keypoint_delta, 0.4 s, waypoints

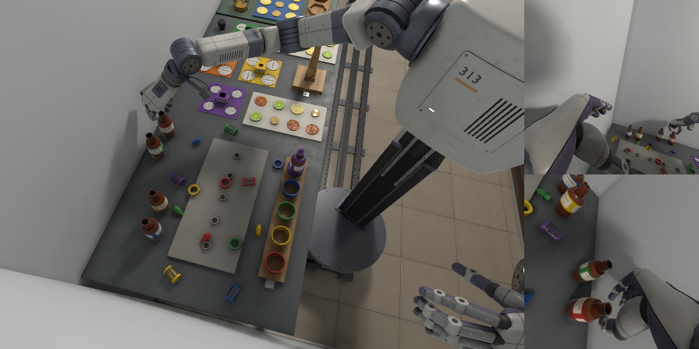R -283 743 587, -25 94 23, -68 0 -73, 17, tips 15 25 124, 15 69 125, 6 44 74, -10 40 66, -22 39 60. L 296 446 52, -57 52 63, 82 41 40, 96, tips 15 11 123, 21 -104 125, 4 -104 125, -13 -105 122, -28 -103 103. Base. Camera 860, 4 89 45, 100 -5 0

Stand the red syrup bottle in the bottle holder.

R499513501494501494505500505t500504500i500495500m500500500r500500500l500500500 L500500500t500500500i500500500m500500500l500500500 B500500500
